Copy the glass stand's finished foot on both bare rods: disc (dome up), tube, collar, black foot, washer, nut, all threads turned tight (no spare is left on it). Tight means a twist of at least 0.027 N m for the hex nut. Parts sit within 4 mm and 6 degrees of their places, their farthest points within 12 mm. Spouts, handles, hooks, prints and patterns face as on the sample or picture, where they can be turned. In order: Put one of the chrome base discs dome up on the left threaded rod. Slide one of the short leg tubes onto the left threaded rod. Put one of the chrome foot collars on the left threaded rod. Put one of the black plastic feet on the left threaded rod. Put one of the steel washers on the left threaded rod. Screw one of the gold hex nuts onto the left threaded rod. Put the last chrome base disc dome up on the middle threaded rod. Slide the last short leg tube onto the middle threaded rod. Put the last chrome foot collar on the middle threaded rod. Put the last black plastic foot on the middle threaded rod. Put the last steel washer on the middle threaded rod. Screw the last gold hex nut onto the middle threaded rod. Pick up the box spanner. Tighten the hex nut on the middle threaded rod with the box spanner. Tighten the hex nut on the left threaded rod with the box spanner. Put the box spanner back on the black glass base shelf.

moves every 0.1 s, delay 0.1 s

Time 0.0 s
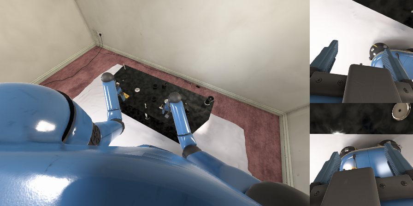C559 R530691336500600500595500470094e549647260 L424682368500600500596500470094e444646294 E518559

hold
R500502500 L500502500
R500509500e500509500 L500509500e500509500
R500518500e500518500 L500518500e500518500
R500524500e500522499 L500524500e500522499
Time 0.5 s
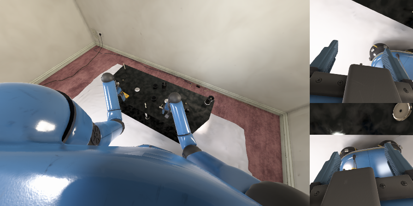C559 R530691336500600500595500470094e549646260 L424682368500600500596500470094e444645294 E518559

R500523500e500521499 L500524500e500521499
R500521500e500520499 L500521499e500520499
R500518500e500520500 L500518499e500520500
R500513500e500519501 L500512500e500519502
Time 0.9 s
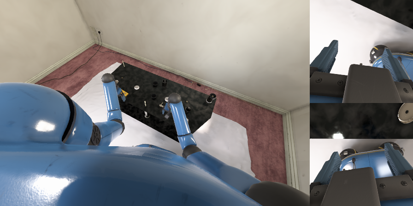C559 R530692336500600500595500470094e549646260 L424683368500600500596500470094e444645294 E518559

hold
hold
hold
hold
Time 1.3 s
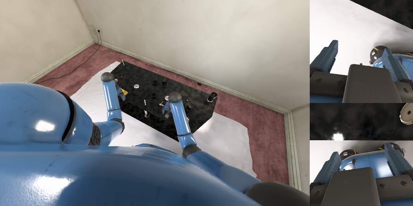C559 R530690336500600500595500470094e549647260 L424681368500600500596500470094e444646294 E518559

hold
E496500
E478499
E453498
E435497
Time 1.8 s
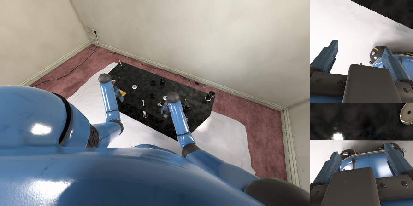C559 R525691338500600500597500475094e547647262 L417682364500600500597500475094e441646291 E515559

E436497
E457498
L500500500
hold
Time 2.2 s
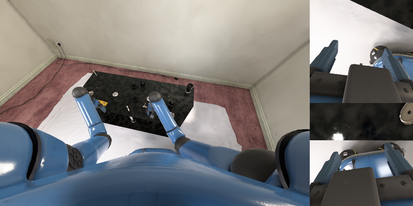C558 R498691340500600500600500500094e538647273 L387682339500600500600500500094e428646274 E500559

hold
hold
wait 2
R509499498 L507503498500500500482
R520499497 L515506496
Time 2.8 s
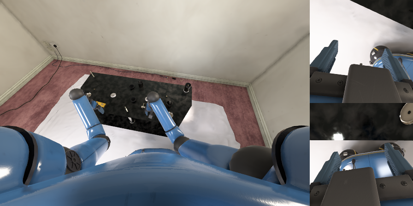C558 R497691340500600500600500501094e538647273 L386682338500600500600500501094e428646274 E500558

R531500497 L524509493
R540500496 L530511492
R546500495 L531512492
R548500495 L529512492
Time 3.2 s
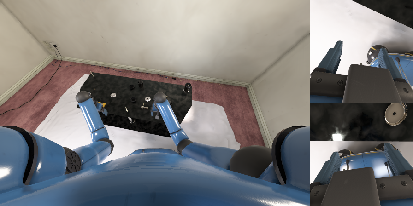C558 R510691339500600500600500501094e544650268 L396686336500600500600500501076e434649268 E500558

R549500494 L523509494
R549500494 L515506496
R548500495 L507503498
R549500495
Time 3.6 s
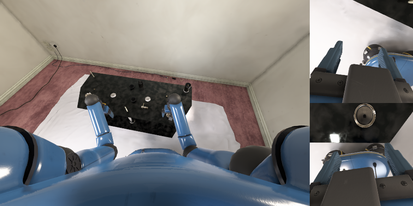C558 R535691336499600500600501501094e552652260 L407690333500600500600500501076e439651262 E500558

R549499495 L501500500
R549499495
R549500495
R549500495
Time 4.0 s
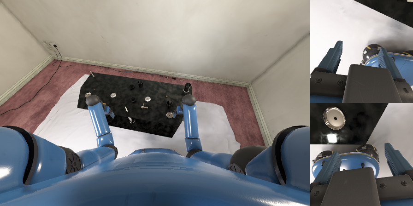C558 R554690334499600500600501501094e555652257 L407690333500600500600500501076e439651262 E500558

R549500495
R549499495
R549499496
R549500496
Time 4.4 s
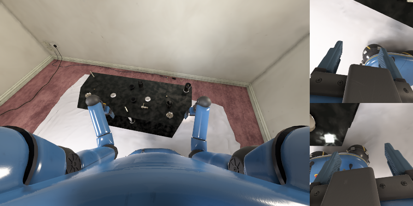C558 R579690332499600500600501501094e559652258 L407690333500600500600500501076e439651262 E500558

R549500495
R549499495
R546499496
R541499497
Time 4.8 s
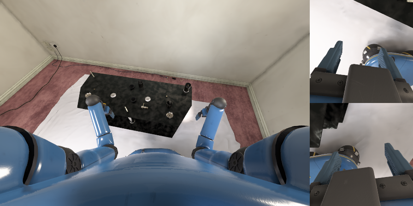C558 R598690330499600500600501501094e563651261 L407690333500600500600500501076e439651262 E500558

R531500497
R521500498
R511499499
hold
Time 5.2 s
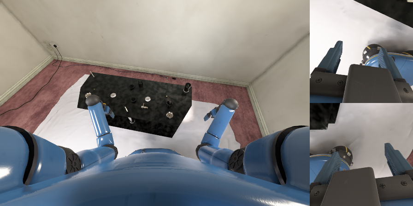C558 R612690328499600500600501501094e568650265 L407690333500600500600500501076e439651262 E500558

hold
hold
B500501499
B499504497
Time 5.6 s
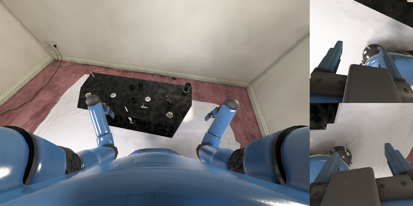C558 R613690328500600500600500501094e568650265 L407690333500600500600500501076e439651262 E500558

B497508493
B496512490
B495516486
B494519483
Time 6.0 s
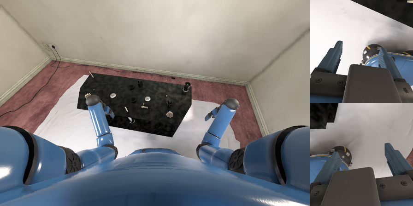C558 R613690328500600500600500501094e567650264 L407690333500600500600500501076e438651262 E500559

B493523479
B492527476
B491531473
L499500500 B490534471
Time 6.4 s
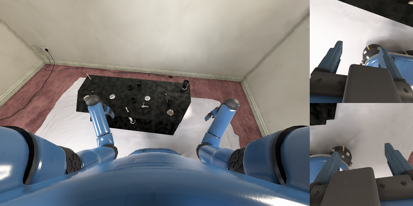C558 R612690328500600500600500501094e568650265 L407690333500600500600500501076e439651262 E500559

B489537468
B488540465
B488543462
B488546460
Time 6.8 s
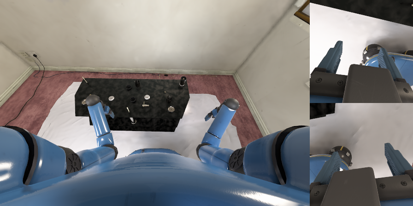C558 R613690328500600500600500501094e566650263 L407690333500600500600500501076e437651262 E500559

B487549457
B486551455
B485552454
B485554453
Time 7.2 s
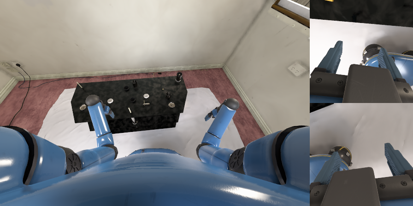C558 R613690328500600500600500501094e568650265 L407690333500600500600500501076e439651262 E500559

B485556451
B484557450
B484558449
B484559449
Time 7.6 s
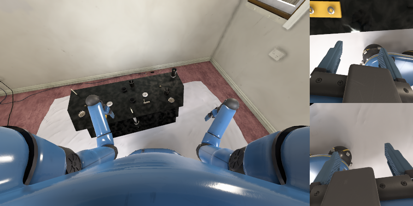C558 R613690328500600500600500501094e568650265 L407690333500600500600500501076e439651262 E500558

B484559448
B484559448
B484559448
B484559449
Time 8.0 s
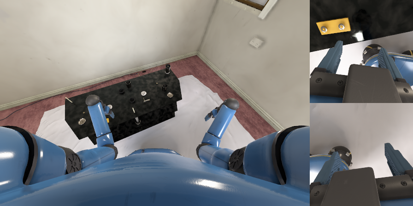C558 R613690328500600500600500501094e568650265 L407690333500600500600500501076e439651262 E500558

B484558449
B484557450
B485556451
B485555452
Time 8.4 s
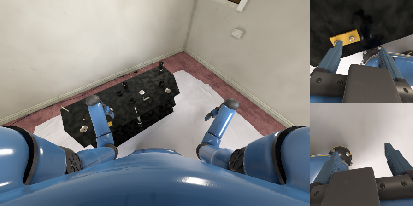C558 R613690328500600500600500501094e568650265 L407690333500600500600500501076e439651262 E500558

B485553453
B486550456
B487548458
B487546460
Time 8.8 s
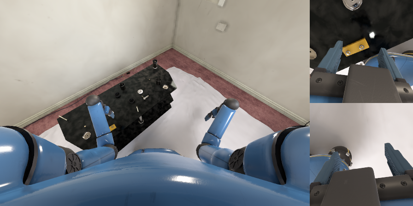C558 R613690329500600500600500501094e569650265 L407690333500600500600500501076e439651263 E500558

B487544461
B488541464
B489537467
B490534470
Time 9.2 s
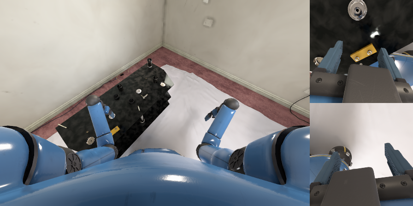C558 R613690329500600500600500501094e569650265 L407690333500600500600500501076e439651262 E500558

B491531473
B492528476
B493524479
B494520482
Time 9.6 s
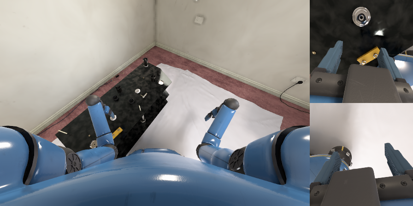C558 R613690328500600500600500501094e568650265 L407690333500600500600500501076e439651262 E500558

B495516486
B496512490
B497508493
B499504496
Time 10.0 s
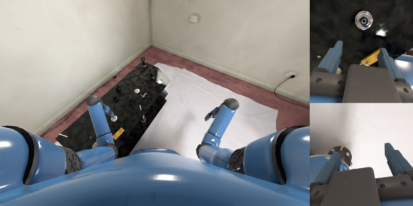C558 R613690328500600500600500501094e568650264 L407690333500600500600500501076e439651262 E500558

hold
hold
hold
hold
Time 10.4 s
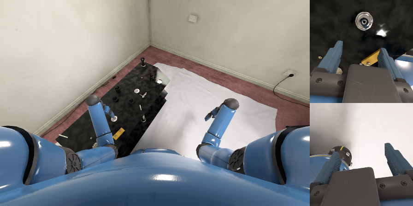C558 R613690328500600500600500501094e568650264 L407690333500600500600500501076e439651262 E500559

hold
L500506503
L499514507500501500500
L498521511
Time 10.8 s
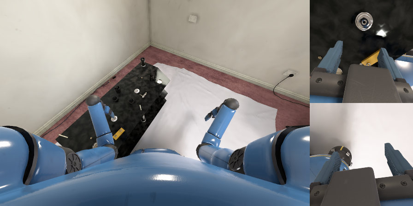C558 R613690328500600500600500501094e568650265 L407692333500600500600500501076e439651263 E500558

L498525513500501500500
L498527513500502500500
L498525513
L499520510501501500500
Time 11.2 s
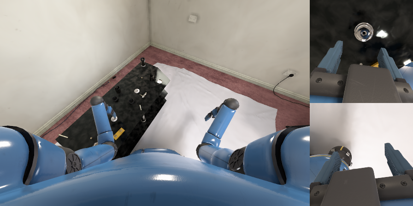C558 R613690328500600500600500501094e568650265 L406702339500600499600500499076e438650266 E500558

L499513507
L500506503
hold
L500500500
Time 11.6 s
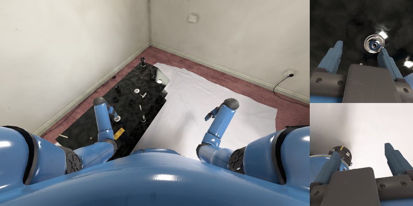C558 R613690328500600500600500501094e568650265 L406709342500600500600500498076e437649268 E500558

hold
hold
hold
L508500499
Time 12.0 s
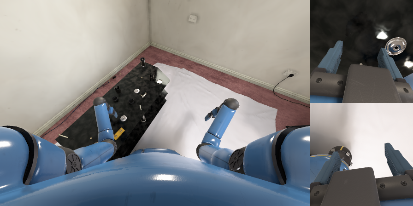C558 R613690328500600500600500501094e568650265 L406709342500600500600500498076e437649268 E500558

L517501499
L526501500
L532502500
L535502499
